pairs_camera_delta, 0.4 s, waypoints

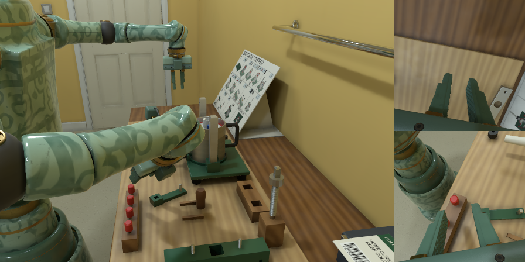R -122 99 698, -43 48 76, 74 -29 60, 35. L -76 -182 1252, 2 92 40, 99 -7 11, 22. Base. Camera 485, -1 -92 -39

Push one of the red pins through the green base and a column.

R: position x=-17 y=+18 z=+10 rotation rx=+0.9 ry=+1.9 rz=+3.1 | L: position x=+0 y=+0 z=+1 | base forward=+0 left=+0 turn_left=+0.0
